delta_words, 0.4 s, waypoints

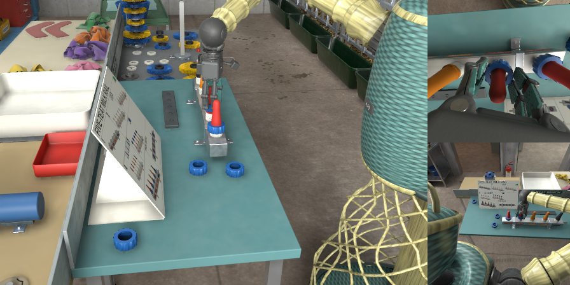R 4 587 1302, 0 100 0, -22 0 -98, 54. Base. Camera 717, 1 50 87, 100 -2 0

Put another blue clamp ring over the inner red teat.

R down 13 ccw 19 close 6
